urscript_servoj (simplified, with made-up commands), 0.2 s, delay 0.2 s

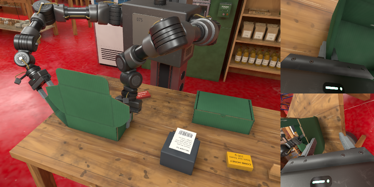R joints 99 49 -120 87 -34 39 -48, 574 -267 85, 1 69 -72, 17 -71 -68, 75. L joints 105 2 -126 116 -63 -17 34, 481 97 23, 33 8 -94, 23 -97 0, 9. Torso joints 671. Base. Camera 1038 535 665, -69 -45 -56, -55 83 1
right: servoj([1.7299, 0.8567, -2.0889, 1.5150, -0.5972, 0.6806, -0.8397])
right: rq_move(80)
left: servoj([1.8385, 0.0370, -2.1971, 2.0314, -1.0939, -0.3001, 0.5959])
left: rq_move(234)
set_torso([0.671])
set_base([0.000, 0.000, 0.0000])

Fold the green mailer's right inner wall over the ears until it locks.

right: servoj([1.6266, 0.8413, -1.9546, 1.7207, -0.4827, 0.4629, -0.6535])
left: servoj([1.8390, 0.0327, -2.1978, 2.0323, -1.0974, -0.3018, 0.6017])
left: rq_move(240)
set_base([0.000, 0.000, -0.0002])
